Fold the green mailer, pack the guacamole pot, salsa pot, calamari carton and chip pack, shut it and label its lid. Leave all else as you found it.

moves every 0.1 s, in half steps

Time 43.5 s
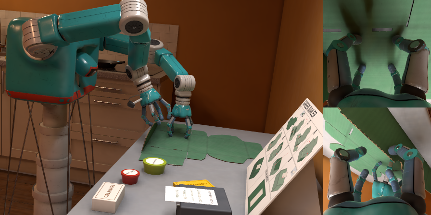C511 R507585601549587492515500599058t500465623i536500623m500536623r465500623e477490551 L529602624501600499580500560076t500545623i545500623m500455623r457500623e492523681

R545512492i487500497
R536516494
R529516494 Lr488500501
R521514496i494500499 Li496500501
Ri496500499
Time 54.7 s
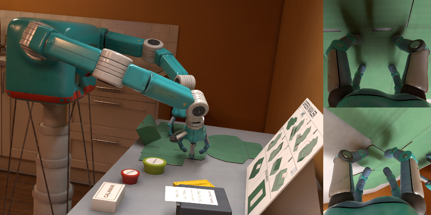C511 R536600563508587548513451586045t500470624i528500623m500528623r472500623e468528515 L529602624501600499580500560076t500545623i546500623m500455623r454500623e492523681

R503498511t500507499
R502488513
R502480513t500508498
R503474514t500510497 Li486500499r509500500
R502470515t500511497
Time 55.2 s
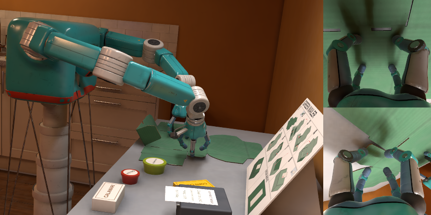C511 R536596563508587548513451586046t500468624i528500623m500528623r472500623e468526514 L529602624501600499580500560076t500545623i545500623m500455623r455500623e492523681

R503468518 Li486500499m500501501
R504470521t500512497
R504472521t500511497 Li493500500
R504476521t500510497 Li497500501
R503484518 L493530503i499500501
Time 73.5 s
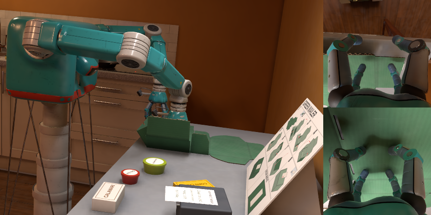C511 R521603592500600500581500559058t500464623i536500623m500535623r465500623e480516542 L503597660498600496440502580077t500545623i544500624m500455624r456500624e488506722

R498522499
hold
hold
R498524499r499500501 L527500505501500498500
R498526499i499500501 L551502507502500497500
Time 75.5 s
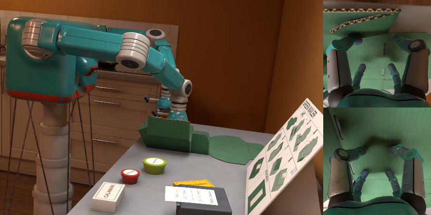C511 R521603592500600500581500559058t500464623i536500623m500535623r465500623e480516543 L512597633500600497440502580077t500545623i544500623m500455624r456500624e494512696

L498500499
hold
hold
L531500511t500496500i497500500m500504500r504500500
Rm500502501 L557496525t500488500i488500500m500512500r512500500e499506513
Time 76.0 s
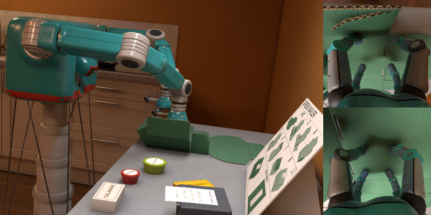C511 R521603592500600500581500559058t500464623i536500623m500535623r465500623e480516543 L514597633500600497440502580076t500545623i544500624m500455624r456500624e494512696

L560488540499500502500t500488500i488500500e498494522
L547478549t500488500i488500500m500512500r513500500
Rr497500502 L530464548t500496499i494500498m500507498r507500498
L516454544t500486496i479500493m500521493r521500493
Ri497500501 L508440533t500497499i496500499m500504499r504500499
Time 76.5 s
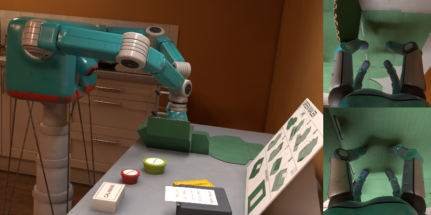C511 R521603592500600500581500559058t500464623i536500623m500535623r465500623e480516542 L524589646499600496440503580044t500529622i528500622m500472622r473500622e493508705

Rr497500501 L505434524500502500500t500487496i483500494m500517494r517500494
Rm500502500 L509454520496506500500t500503502i505500503m500495503r495500503
L518482520489514498500i506500503r493500503
L534504521478532498500m500491504
L551512519466548498500
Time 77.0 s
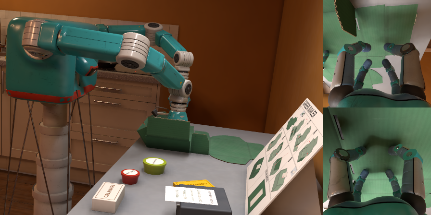C511 R521603592500600500581500559059t500464623i536500623m500536623r465500623e480516542 L528580651500599487452511587039t500527623i526500623m500474623r475500623e490505715

L560520517461556495500e492554533
L567524509460558493500m500499500r499500500
Rt500503500r497500502 L572530496461558488500
L570538488465554484500
L549544488476536486500
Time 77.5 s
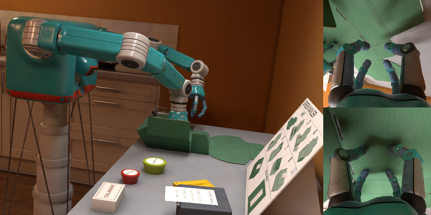C511 R521603592500600500581500559059t500464623i536500623m500536623r464500623e480516543 L546587652493589455503545589041t500528623i527500623m500472623r472500623e490524714

L528546489487518490500
Rr496500502 L513546494494508494500
Rm500502501 L505544496
Rt500503499 L504528498
L503510499
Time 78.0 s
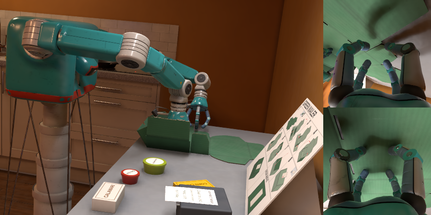C511 R521603592500600500581500559059t500464623i536500623m500536623r464500623e480516543 L549598650493586450513550585042t500528623i527500623m500472623r472500623e490533706

L503502499
Rt500499500
hold
Rt500498501 L503504499
L503508499
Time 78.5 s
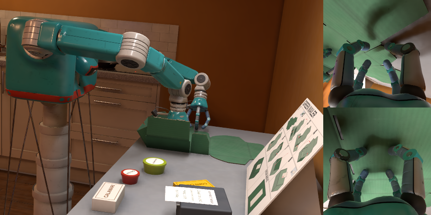C511 R521603592500600500581499559057t500466623i536500623m500536623r464500623e480516542 L549599650493586450513550585042t500528623i527500623m500472623r472500623e490533706

Rm500501500 L503512499502500501500
Rt500498500 L503512499
L503500499
Lt500503501
hold
Rt500498501 L503500499
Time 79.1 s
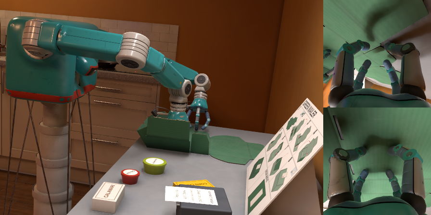C511 R521603592500600500581500559059t500464623i535500623m500536623r464500623e480516542 L549599650493587451513550586041t500527623i527500623m500472623r472500623e490534705

hold
Ri498500501
L503500499499500502500
L502500489t500502501
L500502481t500501501
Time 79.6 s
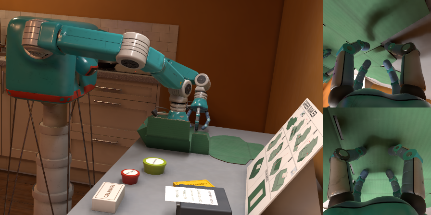C511 R521603592500600500581500559059t500464623i535500623m500536623r464500623e480516543 L549599649492586450513550586042t500528623i527500623m500472623r472500623e490534705

Rr497500503 L499502478
Rm500500501 L500502481
L500502484
L499504486499500502500t500499500
Ri499500501r497500502
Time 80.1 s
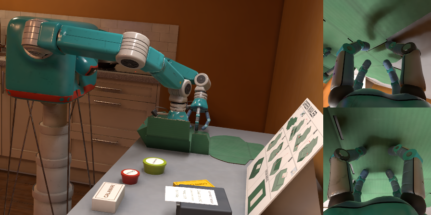C511 R521603592501600500581500559058t500464623i535500623m500536624r464500623e480516543 L549598646493587451512549586045t500531624i527500623m500472623r472500623e491533703

Lt500496499
hold
Lt500496499
Lt500495499
Rm500500499
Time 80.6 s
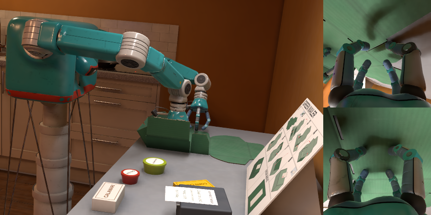C511 R521603592501600500581500559058t500464623i535500623m500536624r464500623e480516543 L549598646493587451512549586044t500530623i527500623m500472623r472500623e491533703

L499504490t500495499
L500498488t500494499
L500492488
L500484488t500493499
L498476487t500491498
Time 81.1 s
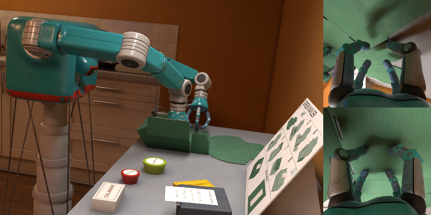C511 R521603592500600500581500559058t500464623i535500623m500536623r464500623e480516543 L549597646493587451512549586046t500532624i527500623m500472623r472500623e491532703

Ri500500502 L499472483
L500470481t500490497
L498470480t500489497
Rr498500501 L499472478t500488497
L499476478t500489497
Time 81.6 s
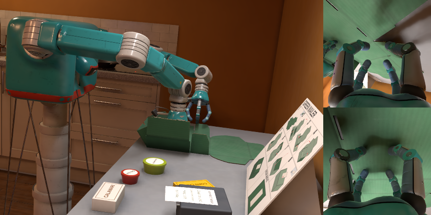C511 R521603592500600500581500559059t500464623i535500623m500536623r464500623e480516543 L548589644493587451512549586042t500528623i527500623m500472623r472500623e491528705

L498480480
L499490486
Lt500498500
Lt500501501
Lt500502501
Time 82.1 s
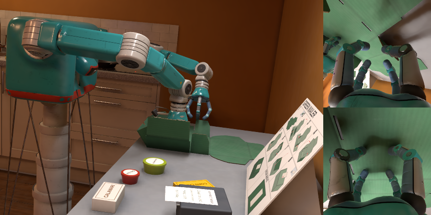C511 R521603592500600500581500559059t500464623i535500623m500536623r464500623e480516543 L548585641493587451512550586035t500521621i527500623m500472623r472500623e492527705

L504502505t500504501
Ri501500502 L506510525t500504501
Ri501500501 L508522542t500504501
L509544540t500504501
L509560528
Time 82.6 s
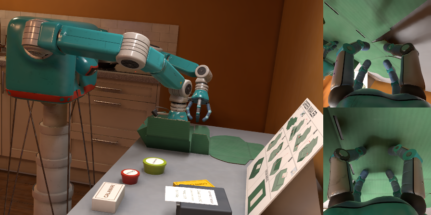C511 R521603592500600500581500559059t500464623i535500623m500536623r464500623e480516543 L549591648492586450512550586040t500526623i527500623m500472623r472500623e491530707

L504552509
L501534494
Rr499500502 L499516478
Ri502500501 L498504468
Rt500498501 L498490468
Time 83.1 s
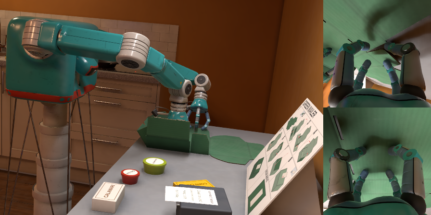C511 R521603592500600500581500559059t500464623i535500623m500536623r464500623e480516543 L549599646492586450512550586042t500528623i527500623m500472623r473500623e490535703

L499478471
Ri502500502 L499464471
L498452468e508468498
L498452461
L496460451
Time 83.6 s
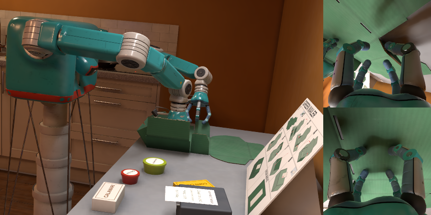C511 R521603592500600500581500559059t500464623i535500623m500536623r464500623e480516543 L547589637492586450512550586043t500529623i527500623m500472623r473500623e492529701

L494474440
L494490436
L493504438t500498500
Rr499500502 L494518443t500497499
L495528450
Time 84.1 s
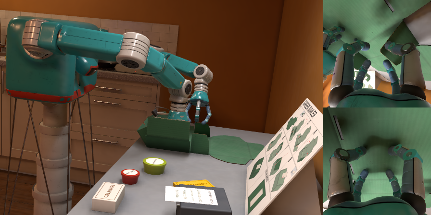C511 R521603592500600500581500559059t500464623i535500623m500536623r464500623e480516543 L545587621492586450512550586042t500528624i527500623m500472623r473500623e492529689

L497534459
L499538471
Rt500498500 L500534481
Ri503500501 L501520491
hold
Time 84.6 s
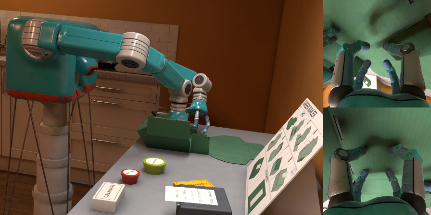C511 R521603592500600500581500559059t500464623i536500623m500536623r464500623e480516543 L544595613492586450512550585040t500526622i527500623m500472623r473500623e490533679

Lt500501501
Ri502500502
hold
Lt500502501
L504502500
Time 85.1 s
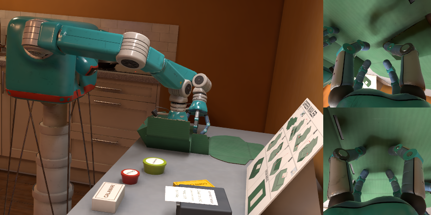C511 R522603592500600500581500559059t500464623i536500623m500536623r464500623e480516543 L544595614492586450512550585041t500527623i527500623m500472623r473500623e490533679

Rt500499501 L507502500t500502500
hold
L503502499
hold
hold
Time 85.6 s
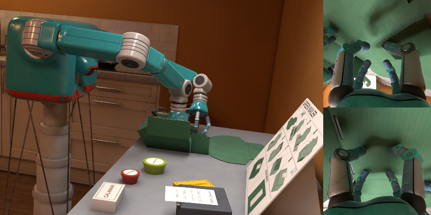C511 R522603592500600500581500559059t500464623i536500623m500536623r465500623e480516543 L544595614492586450512550585042t500528623i527500623m500472623r473500623e490533678

L503476514
L506454529501500498500e515470560
L508454537e514466559
Rr498500502 L507466539
L508472545t500499500
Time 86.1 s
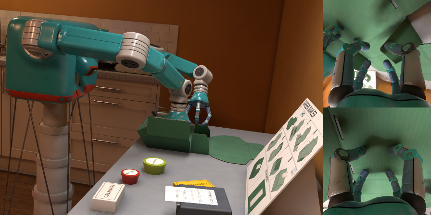C511 R522603592500600500581500559059t500464623i536500623m500536623r465500623e480516543 L545586621493587451513550586042t500528623i527500623m500472623r473500623e492527690

L510472550t500499500
L510466546
L506460536
Rt500499500 L498468534
Rt500499500r497500502 L487486541
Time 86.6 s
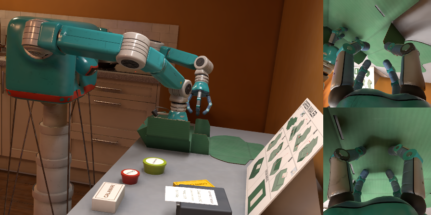C511 R522603592500600500581500559059t500464623i536500623m500536623r465500623e480516543 L546577633493587451513550586041t500527623i527500623m500472623r473500623e493523702

Rt500499500 L463498557e484490586
Rt500500501 L440502574e474484610
Rt500500501 L428504585
Rt500501500 L429504588
L453506583
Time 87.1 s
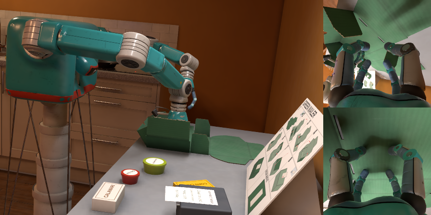C511 R522603592500600500581500559059t500464623i536500623m500536623r465500623e480516543 L530577653494587451513550586041t500527623i527500623m500472623r473500623e484519731

L478514580
L499536579
L510560576e475520530
L509564552
L506556522
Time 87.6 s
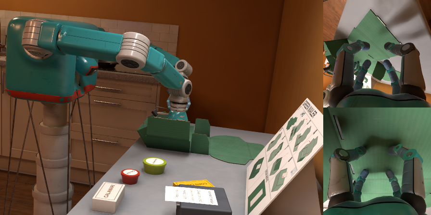C511 R522603592500600500581500559059t500464623i536500623m500536623r465500623e480516543 L527589673493587450513550586041t500527623i527500623m500472623r473500623e476523742

Rr496500502 L503550502
L503540495
L503522495
hold
hold
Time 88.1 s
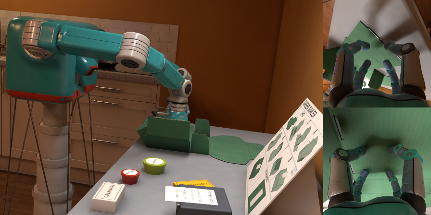C511 R522603592500600500581500559059t500464623i536500623m500536623r465500623e480516543 L527597673493587451513550586041t500527623i527500623m500472623r473500623e477528740

hold
L503504499
L503508499
L502510501
L503512499
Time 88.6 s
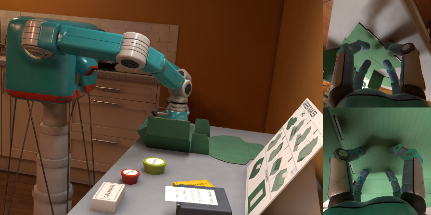C511 R522603592500600500581500559059t500464623i536500623m500536623r465500623e480516543 L527598673493587451513550586041t500527623i527500623m500472623r473500623e476529740

L503512499
L503500499t500501500
hold
hold
hold
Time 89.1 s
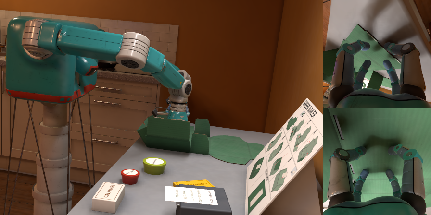C511 R522603592500600500581500559059t500464623i536500623m500536623r465500623e480516543 L527599673493587451513550586041t500527623i527500623m500472623r473500623e476530740

Rr495500501
Rt500502499
Ri501500501
Rt500502500r495500502 L501500491499500502500t500501501
L500500481
